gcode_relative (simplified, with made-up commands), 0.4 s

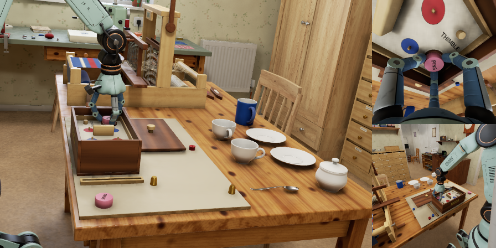R 364 30 90, 5 7 -100, -1 100 7, 37, tips 0 -26 146, 23 13 146, -22 14 145. Base. Camera -51 -1200 524, 47 83 -31, 88 -45 12

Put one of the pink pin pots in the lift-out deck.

G91 G1 X0.4 Y0.1 Z0.0 A0.8 B-1.8 C-0.5 S35.9
M100 (thumb) 0.0 -9.6 3.0
M100 (index) 11.2 7.1 4.1
M100 (middle) -8.6 5.9 3.3
